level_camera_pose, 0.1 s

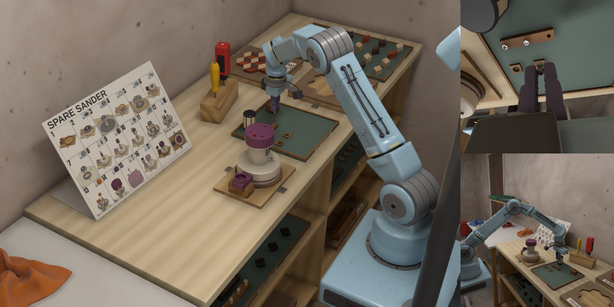R 131 1029 1637, -1 100 1, 54 0 84, 8. Base. Camera 1948, -1 60 80, 100 1 0
R533757659499600501554500584008 B500500500

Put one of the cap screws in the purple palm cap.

R531748651500600500554500584000
